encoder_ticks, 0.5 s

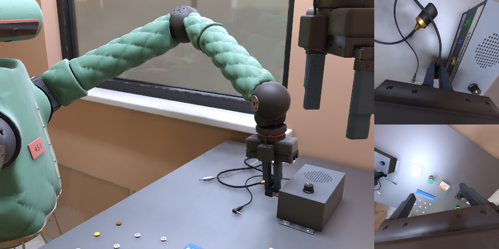R joints -14 127 25 92 125 -95 16, 683 -565 1239, 0 0 -100, 0 -100 0, 110. L joints 117 7 -114 92 114 -66 126, 744 -198 951, 8 -6 -100, 77 -64 10, 12. Torso joints 524. Camera 471 -983 1361, 8 95 -30, 100 -8 0
1884,3490,2333,3090,3475,971,2230,110,3384,2124,754,3091,3346,1292,3484,12,524

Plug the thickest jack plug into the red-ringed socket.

1884,3489,2333,3089,3475,971,2229,110,3379,2117,756,3075,3346,1289,3478,0,524
